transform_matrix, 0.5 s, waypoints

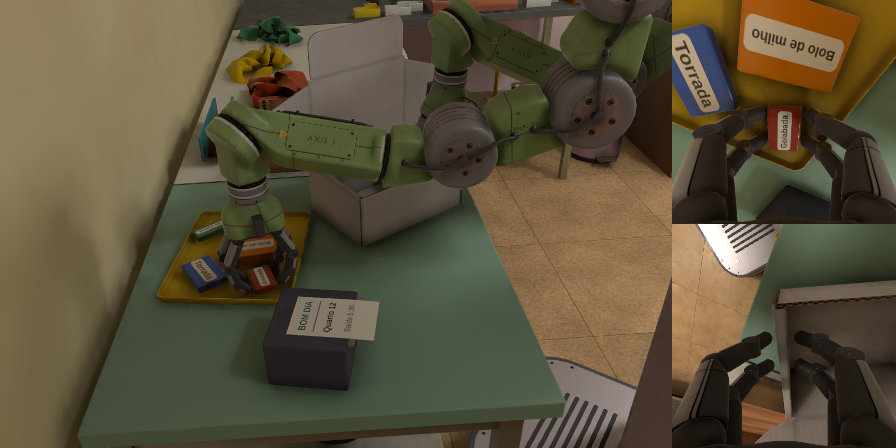R 378 45 84, 10 -4 -99, 38 92 0, 24, tips 18 -20 146, 18 20 146, -18 20 147, -18 -20 146. L 479 460 18, 0 0 -100, -53 -85 0, 42, tips 18 29 147, 18 -29 146, -18 -29 146, -18 29 146. Base. Camera -114 999 615, 52 -66 -54, -80 -60 -5
right matrix: -0.919 0.381 0.099 0.378 0.379 0.925 -0.042 0.045 -0.107 -0.001 -0.994 0.084; gripper: 0.024; thumb: 0.018 -0.020 0.146; index: 0.018 0.020 0.146; middle: -0.018 0.020 0.147; ring: -0.018 -0.020 0.146
left matrix: 0.849 -0.528 -0.002 0.479 -0.528 -0.849 0.000 0.460 -0.001 0.001 -1.000 0.018; gripper: 0.042; thumb: 0.018 0.029 0.147; index: 0.018 -0.029 0.146; middle: -0.018 -0.029 0.146; ring: -0.018 0.029 0.146
base: 0.000 0.000 0.000

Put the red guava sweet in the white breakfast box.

right matrix: -0.918 0.381 0.112 0.374 0.381 0.924 -0.023 0.042 -0.113 0.021 -0.993 0.121; gripper: 0.025; thumb: 0.018 -0.021 0.146; index: 0.018 0.020 0.147; middle: -0.018 0.021 0.147
left matrix: 0.849 -0.528 -0.002 0.479 -0.528 -0.849 -0.002 0.461 -0.001 0.003 -1.000 0.018; gripper: 0.035; thumb: 0.018 0.026 0.147; index: 0.018 -0.027 0.146; middle: -0.018 -0.027 0.146; ring: -0.018 0.027 0.146
